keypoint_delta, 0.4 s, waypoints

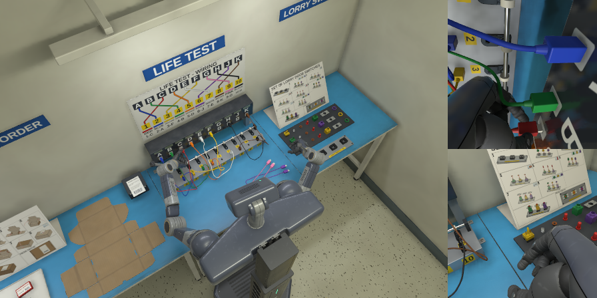R 307 1679 1074, -61 76 21, 32 0 95, 12, tips 15 28 124, 15 66 125, 7 43 74, -10 40 66, -21 39 60. L -324 1684 1075, 29 6 95, -9 -99 9, 3, tips 12 -34 123, 16 -60 125, 6 -45 62, -10 -43 56, -22 -42 51. Base. Camera 1855, -4 84 54, 100 5 0

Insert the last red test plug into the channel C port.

R500500501501500503498501495t499501500i500500500m500500500r500500500l500500500 L497496505501508499501499499t504482494i503518493m500500500r500500500l501501501 B500500500
